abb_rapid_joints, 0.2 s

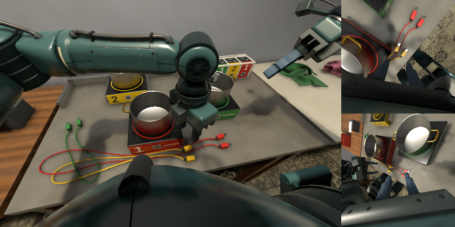R joints 95 89 -71 106 -51 93 -1, 360 -345 254, 9 59 -80, 49 -73 -48, 34. L joints 100 -2 -88 103 101 -87 -143, 292 -105 140, -3 -4 -100, -93 -37 4, 45. Torso joints 319. Base. Head -11 49. Camera 106 -16 444, 65 -13 -75, -20 -98 0
T_ROB_R: MoveAbsJ [94.7,88.9,-70.8,106.3,-50.5,93.2,-1.2], vmax, fine, tool0;
T_ROB_R: g_MoveTo 34.4;
T_ROB_L: MoveAbsJ [99.7,-1.8,-87.8,102.8,100.7,-87.0,-143.4], vmax, fine, tool0;
T_ROB_L: g_MoveTo 45.3;
Set_torso [318.6];
Set_base [0.0,0.0,0.0];
Set_head [-11.4,48.8];

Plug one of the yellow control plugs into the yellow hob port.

T_ROB_R: MoveAbsJ [94.7,88.9,-70.7,106.3,-50.5,93.3,-1.2], vmax, fine, tool0;
T_ROB_L: MoveAbsJ [97.5,-5.6,-91.1,104.0,97.5,-85.3,-156.1], vmax, fine, tool0;
Set_base [-0.1,0.0,0.0];
Set_head [-11.3,48.7];
